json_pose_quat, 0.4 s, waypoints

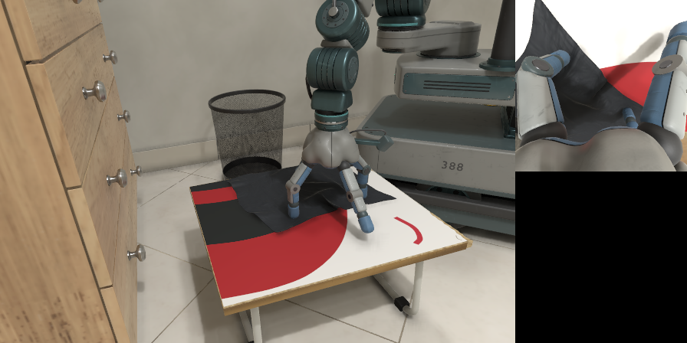R 210 535 223, 0 0 -100, 64 77 0, 137, tips 0 -78 157, 122 0 140, 0 78 157, -122 0 140. Camera 14 1151 609, 45 -78 -44, -88 -47 -6
{"arm": {"position": [0.210, 0.535, 0.223], "rotation": [0.001, 0.338, 0.941, 0.000], "gripper": 0.137, "thumb": [0.000, -0.078, 0.157], "index": [0.122, 0.000, 0.140], "middle": [0.000, 0.078, 0.157], "ring": [-0.122, 0.000, 0.140]}}

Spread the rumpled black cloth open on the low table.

{"arm": {"position": [0.191, 0.551, 0.220], "rotation": [0.000, 0.333, 0.943, 0.001], "gripper": 0.134, "thumb": [0.000, -0.077, 0.158], "index": [0.123, 0.000, 0.139], "middle": [0.000, 0.076, 0.158]}}
